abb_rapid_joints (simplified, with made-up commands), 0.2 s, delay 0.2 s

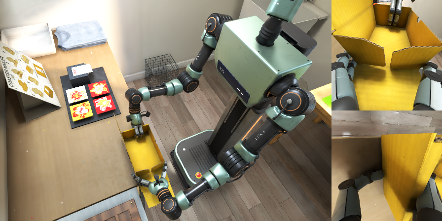R joints 18 -5 81 20 -91 -88, 544 -107 10, 13 42 -90, -4 91 42, 9, tips 0 -14 127, 12 12 128, -12 12 129. L joints 30 8 44 72 -87 -17, 558 105 22, 3 -91 -42, -100 -2 -2, 126, tips 0 86 139, 12 -81 143, -12 -76 145. Torso joints 747. Base. Camera 700 421 1028, -30 -49 -82, -90 43 7
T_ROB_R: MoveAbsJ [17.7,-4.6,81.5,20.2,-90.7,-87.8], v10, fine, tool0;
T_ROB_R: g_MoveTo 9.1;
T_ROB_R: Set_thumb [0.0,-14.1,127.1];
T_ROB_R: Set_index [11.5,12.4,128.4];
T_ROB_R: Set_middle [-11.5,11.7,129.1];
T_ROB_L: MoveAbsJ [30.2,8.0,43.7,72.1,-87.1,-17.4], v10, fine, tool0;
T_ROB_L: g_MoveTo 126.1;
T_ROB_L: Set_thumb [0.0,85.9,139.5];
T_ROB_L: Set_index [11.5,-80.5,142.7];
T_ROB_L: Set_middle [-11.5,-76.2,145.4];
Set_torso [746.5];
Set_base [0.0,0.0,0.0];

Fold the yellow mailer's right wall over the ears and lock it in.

T_ROB_R: MoveAbsJ [13.8,-2.0,84.8,29.0,-84.9,-91.9], v200, fine, tool0;
T_ROB_R: g_MoveTo 0.0;
T_ROB_R: Set_thumb [0.0,-2.1,119.6];
T_ROB_R: Set_index [11.5,4.1,124.9];
T_ROB_R: Set_middle [-11.5,2.7,124.3];
T_ROB_L: MoveAbsJ [30.3,7.9,43.4,72.1,-86.7,-17.3], v10, fine, tool0;
T_ROB_L: Set_thumb [0.0,78.2,143.6];
T_ROB_L: Set_index [11.5,-77.6,144.1];
T_ROB_L: Set_middle [-11.5,-69.2,148.6];
